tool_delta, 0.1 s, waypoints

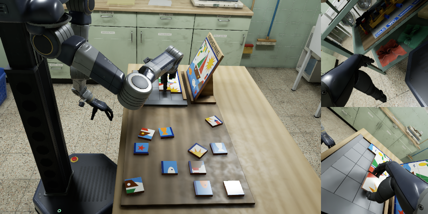R 51 653 1076, 0 100 0, -5 0 100, 50, tips 15 14 124, 24 79 125, 6 79 125, -10 42 56, -22 42 51. L -318 1035 1278, 0 100 0, -100 0 -5, 96, tips 15 12 123, 21 -106 124, 4 -106 125, -13 -107 122, -28 -104 102. Base. Camera 1541, 3 59 81, 100 -5 0

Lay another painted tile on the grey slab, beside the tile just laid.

R501499510500500501486t501512498i499494500m500494499r500500500l500500500 L500500500500500500500 B500500500
